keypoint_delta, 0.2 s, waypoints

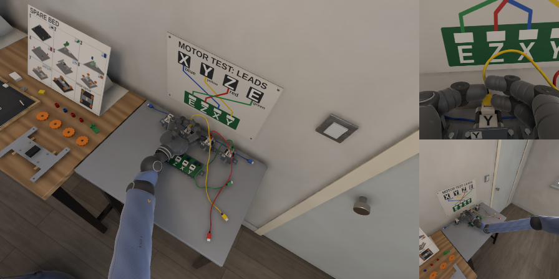R 39 756 566, 50 11 86, 85 11 -51, 0, tips 0 -15 159, 15 3 160, -15 13 160. Base. Camera 838, 12 83 54, 99 -15 0

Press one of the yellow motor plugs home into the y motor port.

R499514499505501498497500503t500508496i500496497m500493497 B500500500
